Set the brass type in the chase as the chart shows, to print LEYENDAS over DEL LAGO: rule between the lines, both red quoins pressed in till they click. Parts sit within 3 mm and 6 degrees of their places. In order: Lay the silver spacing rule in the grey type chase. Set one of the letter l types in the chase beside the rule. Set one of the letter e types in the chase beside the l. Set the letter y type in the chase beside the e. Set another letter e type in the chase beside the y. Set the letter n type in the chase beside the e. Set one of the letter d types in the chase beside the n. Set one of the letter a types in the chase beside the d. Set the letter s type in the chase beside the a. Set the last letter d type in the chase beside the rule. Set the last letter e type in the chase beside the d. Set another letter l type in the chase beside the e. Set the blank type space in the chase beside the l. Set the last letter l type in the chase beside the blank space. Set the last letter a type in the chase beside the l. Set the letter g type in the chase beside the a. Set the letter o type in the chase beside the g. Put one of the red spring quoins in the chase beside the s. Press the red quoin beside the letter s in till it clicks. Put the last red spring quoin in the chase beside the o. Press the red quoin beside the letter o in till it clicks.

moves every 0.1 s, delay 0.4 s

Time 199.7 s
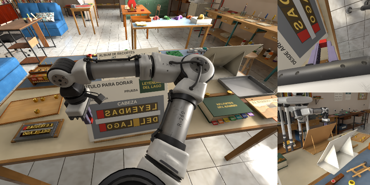C543 R445605318501600500505500400020e538549320 E492543

R431500504501498501500e432501502
R430500504e433503497
R430500504500498501500e433506492
R431500504e434507487
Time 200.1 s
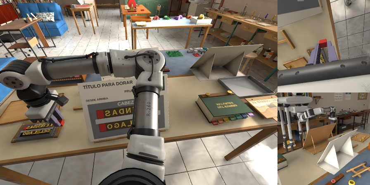C543 R415605317500600499508499400020e507549330 E492543

R431503505501498501500e435508481
R433508505e436513477
R439518504501499501500e440518475
R447530504501499501500e449524476
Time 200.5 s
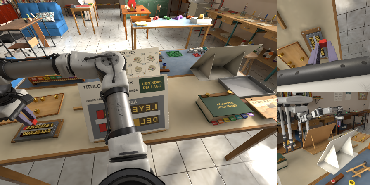C543 R386605319500600499510499401020e478550330 E492543

R460542504e462527481
R473549504501499501500e474527487
R485546504
R494539503
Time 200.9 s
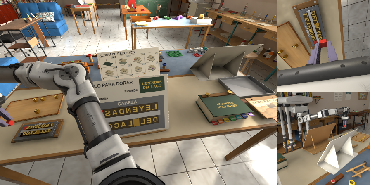C543 R359610320500600499512499401020e450556320 E492543

R498529502
R500519502
R500509501
hold
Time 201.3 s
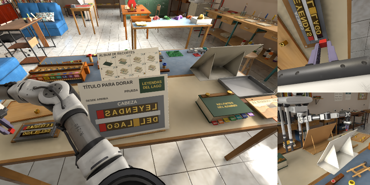C543 R348629321500600500513500401020e438567314 E492543

hold
hold
R502502506
R503503510500500499500
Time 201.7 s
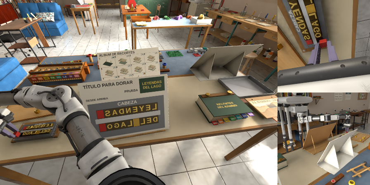C543 R348636321499600500513500401020e437572314 E492543

R502504508
R500505503
R499509501
R500512500e500503500
R500512500e501503500
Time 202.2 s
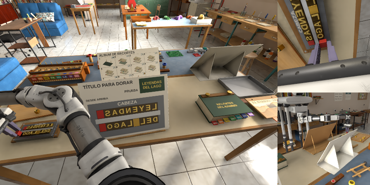C543 R349636324500600500513500401020e438573315 E492543

R500509500e501503500
hold
hold
hold
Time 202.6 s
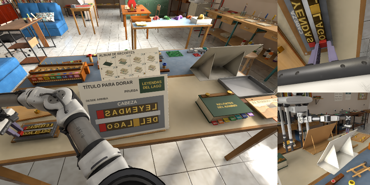C543 R349640324500600500513500401020e437575314 E492543

R501501500500500500510
R501501500500500500503
hold
hold
hold
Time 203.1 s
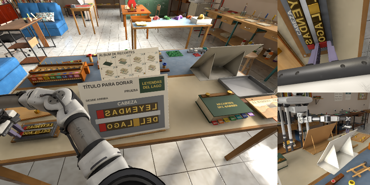C543 R348642324500600500513500401020e437575315 E492543

hold
hold
R499498500
R499495500
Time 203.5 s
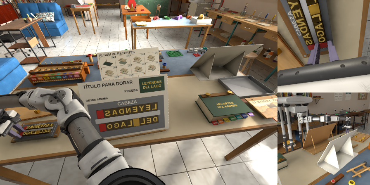C543 R349642324500600500513500401023e437575315 E492543

R500494500
R501495500
R500497500
hold
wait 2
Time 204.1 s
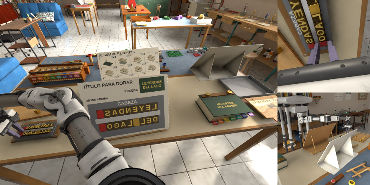C543 R349640324500600500513500401023e437574315 E492543

R500500500500500500478
hold
hold
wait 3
R500501500
